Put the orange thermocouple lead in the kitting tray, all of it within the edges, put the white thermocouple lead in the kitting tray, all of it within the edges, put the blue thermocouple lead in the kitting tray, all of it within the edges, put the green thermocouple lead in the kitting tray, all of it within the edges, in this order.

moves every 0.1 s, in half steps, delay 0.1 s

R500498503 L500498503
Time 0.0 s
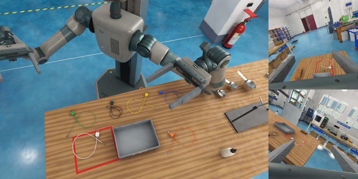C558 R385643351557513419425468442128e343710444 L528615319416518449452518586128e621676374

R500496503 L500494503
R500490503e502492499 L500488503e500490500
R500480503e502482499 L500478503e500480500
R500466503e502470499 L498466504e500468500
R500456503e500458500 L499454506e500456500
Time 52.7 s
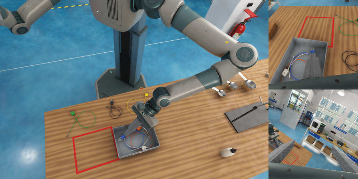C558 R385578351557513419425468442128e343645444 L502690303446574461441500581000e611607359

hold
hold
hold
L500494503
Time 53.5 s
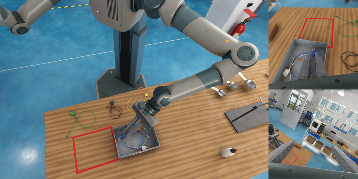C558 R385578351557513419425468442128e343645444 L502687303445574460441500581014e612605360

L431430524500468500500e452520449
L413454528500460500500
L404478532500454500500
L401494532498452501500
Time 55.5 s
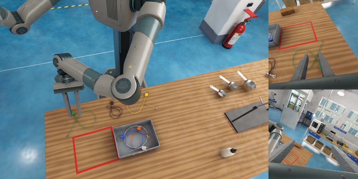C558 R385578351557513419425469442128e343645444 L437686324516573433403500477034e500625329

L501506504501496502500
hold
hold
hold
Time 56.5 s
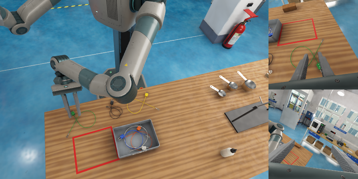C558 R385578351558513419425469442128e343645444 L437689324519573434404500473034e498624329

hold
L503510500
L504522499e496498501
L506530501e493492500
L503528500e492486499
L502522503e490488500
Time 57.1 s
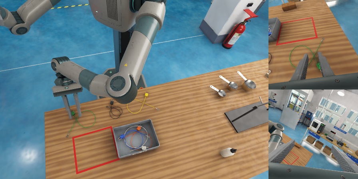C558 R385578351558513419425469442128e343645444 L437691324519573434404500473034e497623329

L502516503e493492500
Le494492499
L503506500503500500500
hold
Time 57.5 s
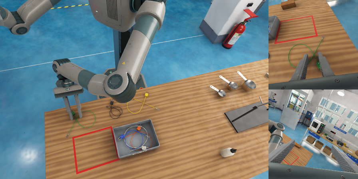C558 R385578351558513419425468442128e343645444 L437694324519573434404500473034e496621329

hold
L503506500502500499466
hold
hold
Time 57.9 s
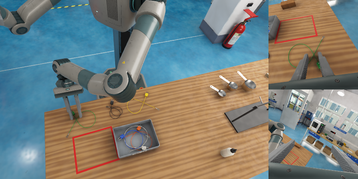C558 R385578351558513419425468442128e343645444 L437694324518573434404500473021e496621329

L504506499500500500500
hold
hold
hold
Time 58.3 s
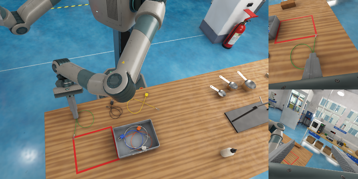C558 R385578351558513419425469442128e343645444 L437694324519573434404500473000e495621329

hold
hold
hold
hold
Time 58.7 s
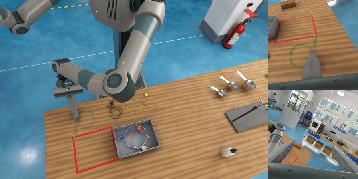C558 R385578351558513419425468442128e343645444 L437694324519573434404500473000e495621329

hold
hold
hold
hold
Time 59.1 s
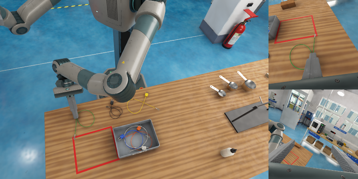C558 R385578351558513419425468442128e343645444 L437694324519573434404500473000e495621329

hold
hold
hold
hold
hold
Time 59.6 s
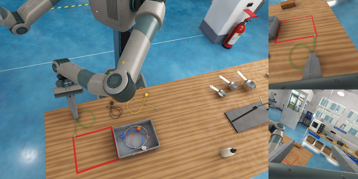C558 R385578351558513419425468442128e343645444 L437694324519573434404500473000e495621329

hold
L506478498503502500500e497460492
L509450498501506502500e496420485
L517414492501512502500e505366476
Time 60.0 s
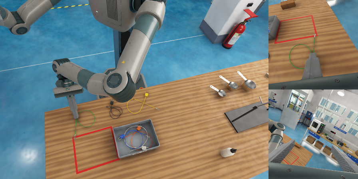C558 R385578351558513419425469442128e343645444 L437693324518573434404500473000e495620329

L527390492500520500500e524350475
Re502502499 L534378489502524499500e546356475
L540376490502528499500e567374480
L551386484502532499500
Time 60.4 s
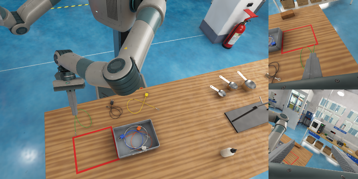C558 R385578351558513419425468442128e343645444 L441676322511573433401500484000e498598325

L566398478502536499500
L584424472502542499500
L597446470500544500500
L608470467500546500500
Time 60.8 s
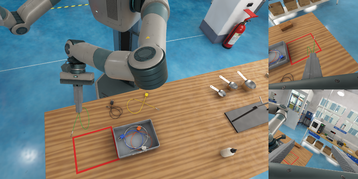C558 R385578351558513419425469442128e343645444 L451661319497574433400500505000e517583322

L612484466500548500500
L616494465501548502500
L618496467501548502500
L619498468500548500500
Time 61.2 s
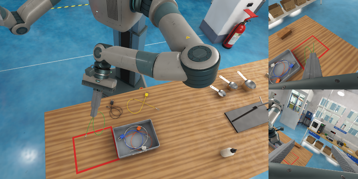C558 R385578351558513419425469442128e343645444 L469658313479574436405500531000e552581324

L620498470500548500500e735530613
L620498473500548500500
L619498476501548502500
L615498476500548500500
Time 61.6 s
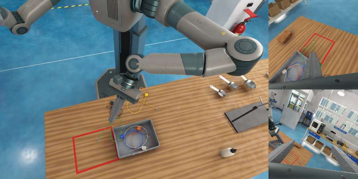C558 R385578351558513419425468442128e343645444 L488658308463574444417500555000e591586340

L612498476500546500500
L606498478498544501500
L600498480498544501500
L588496481498540501500
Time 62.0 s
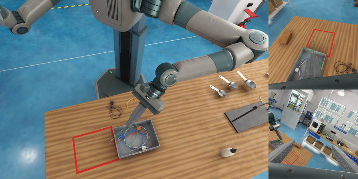C558 R385578351558513419425468442128e343645444 L506659304450575456433499574000e616595364

L575496484498534501500e535518556
L553496490500524500500
hold
hold
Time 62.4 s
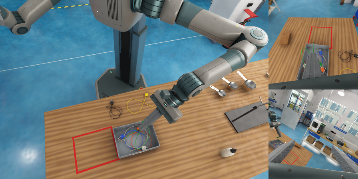C558 R385578351558513419425468442128e343645444 L518659301443574465447499585000e623600376

hold
L500498503
hold
hold
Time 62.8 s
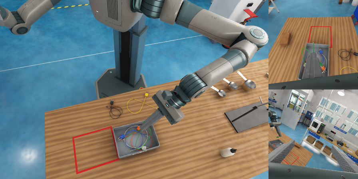C558 R385578351558513419425468442128e343645444 L519659301442574466448499586000e624600377

hold
hold
hold
hold
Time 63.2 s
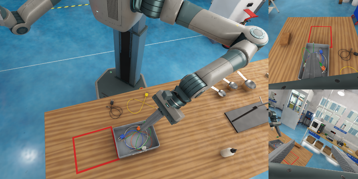C558 R385578351557513419425468442128e343645444 L519659301443575466448499586000e624600377

hold
hold
hold
hold
hold
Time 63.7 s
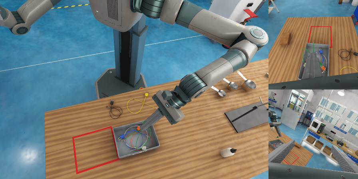C558 R385578351557513419425468442128e343645444 L519659301443575466448499586000e624600377

hold
hold
hold
hold
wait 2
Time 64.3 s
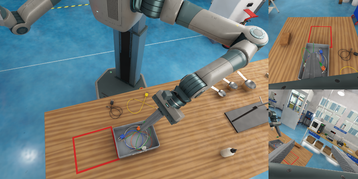C558 R385578351557513419425468442128e343645444 L519659301443575466448499586000e624600377

hold
hold
hold
hold
hold
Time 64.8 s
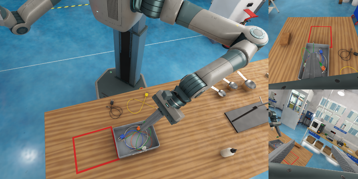C558 R385578351557513419425468442128e343645444 L519659301443575466448499586000e624600377

hold
hold
hold
hold
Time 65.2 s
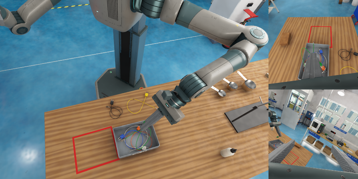C558 R385578351557513419425468442128e343645444 L519659301443575466448499586000e624600377

hold
hold
hold
hold
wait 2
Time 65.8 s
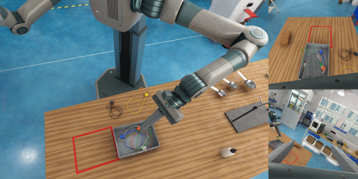C558 R385578351557513419425468442128e343645444 L519659301443575466448499586000e624600377

hold
hold
hold
hold
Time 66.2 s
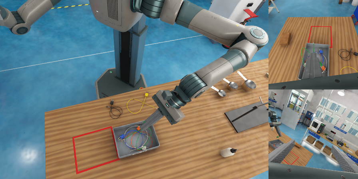C558 R385578351557513419425468442128e343645444 L519659301443575466448499586000e624600377

hold
hold
L500514510497510500500
L500536517497518500500
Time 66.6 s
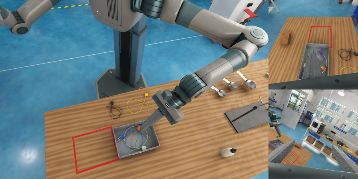C558 R385578351557513419425468442128e343645444 L519659301443575466448499586000e624600377

L500562523497526500500
L500580523499526498500
L499590518
L498594514500510500500
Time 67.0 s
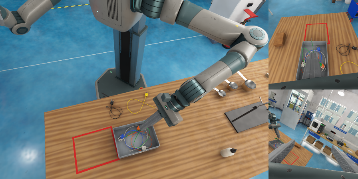C558 R385578351557513419425468442128e343645444 L519667303439574472458500591000e623600377

L498588511
L497580510
L496568508
L496558508
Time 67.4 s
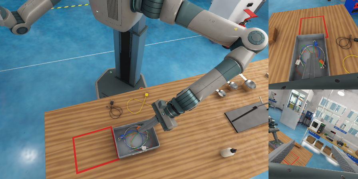C558 R385578351557513419425468442128e343645444 L518682305438574475463500593000e621600373

L496536505
hold
hold
hold
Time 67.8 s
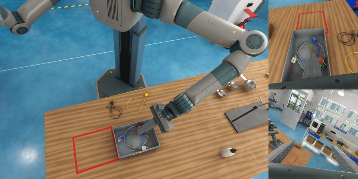C558 R385578351557513419425468442128e343645444 L518689306438574475463500593000e619599369

L500498503
hold
hold
hold
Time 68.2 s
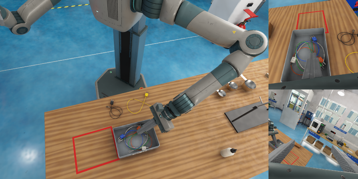C558 R385578351557513419425468442128e343645444 L518690306438574475463500593000e619599369

L498496504
L496496505
hold
hold
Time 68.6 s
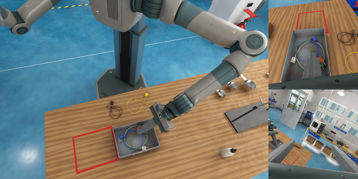C558 R385578351557513419425468442128e343645444 L518690306438574475463500593000e619599369

hold
hold
hold
hold
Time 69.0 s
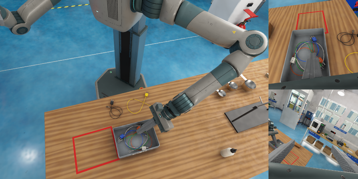C558 R385578351557513419425468442128e343645444 L517689306438574475462500593000e619599369

hold
L500498503500500500514
hold
hold
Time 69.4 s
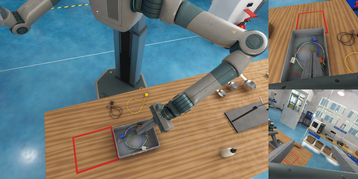C558 R385578351557513419425468442128e343645444 L517689306438574475463500593014e619599369

hold
L500482503
L498456501
L499424506
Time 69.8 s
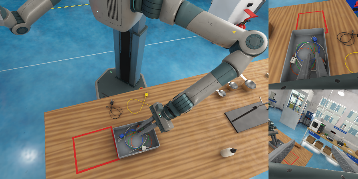C558 R385578351557513419425468442128e343645444 L518690306438574475463500593014e619599369

L498400511
L502390529499500498540
L503392550499500498540
L505404574500500500540
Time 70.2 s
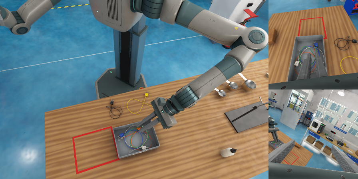C558 R385578351558513419425468442128e343645444 L517676307438574475462500593023e623599375

L508418594500500500540
L508432607500500500540
L507440610500500500540
L506450601500502500532
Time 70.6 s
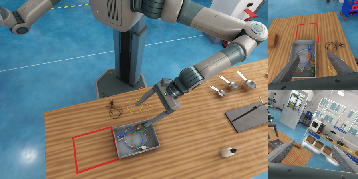C558 R385578351558513419425468442128e343645444 L519662320439575474462501592096e629601387

L505460584e520516560
L503472560501502502500e510514540
Le507510522
hold
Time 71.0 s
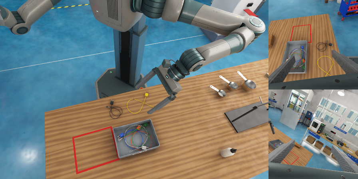C558 R385578351558513419425468442128e343645444 L520655334439575474462501593128e632603398

hold
hold
hold
hold
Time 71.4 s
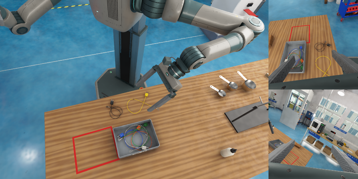C558 R385578351558513419425469442128e343645444 L520654336438574475463500593128e633603400

hold
hold
hold
hold
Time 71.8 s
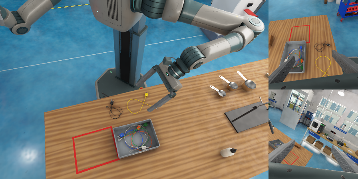C558 R385578351558513419425468442128e343645444 L520654336438574475463500593128e633603400

hold
hold
hold
hold
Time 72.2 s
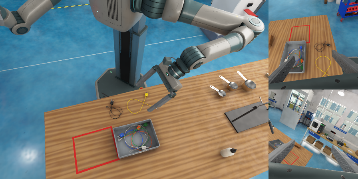C558 R385578351557513419425468442128e343645444 L520654336438574475463500593128e633603400

done
